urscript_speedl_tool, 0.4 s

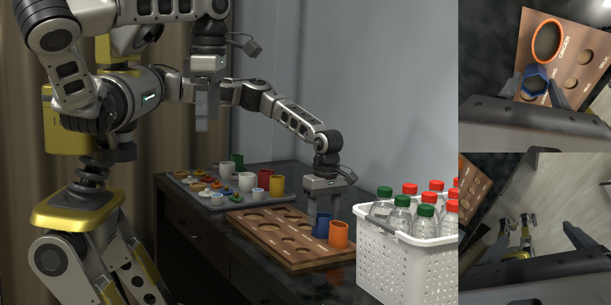R -35 184 1010, 0 100 0, -15 0 -99, 110. L 257 509 1359, 0 100 0, -90 0 -43, 56. Base. Camera 576, 1 24 97, 100 -2 0

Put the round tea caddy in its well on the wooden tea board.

speedl(in_tool([0.000, 0.000, 0.000, 0.00, 0.00, 0.00]), a=5) # right
rq_move(0) # right
speedl(in_tool([-0.002, 0.001, -0.055, 0.00, 0.00, 0.00]), a=5) # left
rq_move(126) # left
set_base([0.000, 0.000, 0.000])
